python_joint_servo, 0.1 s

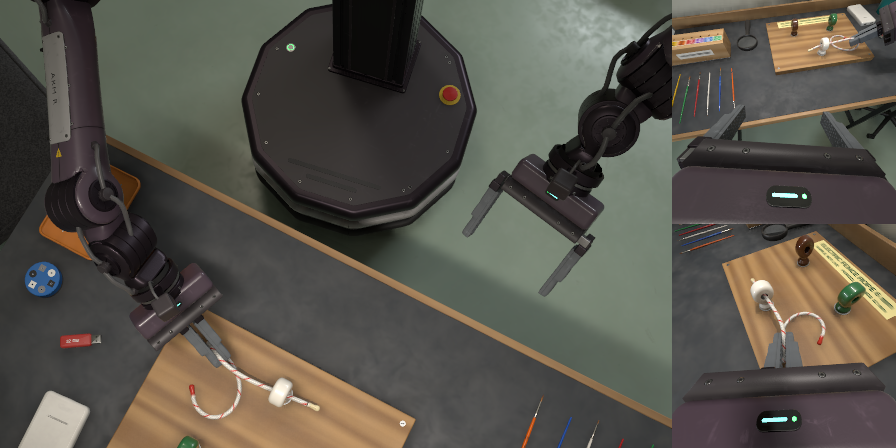R joints 47 18 -56 53 -40 -1 -147, 660 -5 54, 40 66 -63, 86 -52 0, 5. L joints 16 104 -63 130 8 -14 -106, 436 324 170, 73 -25 -64, -39 -92 -9, 110. Torso joints 816. Camera 737 197 1259, -24 -8 -97, -31 95 -1
right.servo_j([0.819, 0.320, -0.972, 0.923, -0.690, -0.020, -2.563])
right.gripper.move(0.005)
left.servo_j([0.274, 1.815, -1.093, 2.262, 0.139, -0.236, -1.852])
left.gripper.move(0.110)
torso.move(0.816)

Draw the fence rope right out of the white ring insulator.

right.servo_j([0.805, 0.399, -0.957, 0.969, -0.726, 0.006, -2.561])
right.gripper.move(0.000)
left.servo_j([0.274, 1.816, -1.092, 2.262, 0.138, -0.235, -1.850])
